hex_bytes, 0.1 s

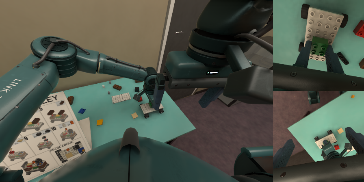R 110 183 137, 0 100 0, -100 0 -5, 110. L 93 435 322, 17 98 6, -33 0 94, 31. Base. Head -3 46. Camera 502, 0 72 70, 100 0 0

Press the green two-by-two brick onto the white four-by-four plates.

800800800800800800000800800800800800800FFA800800800800800
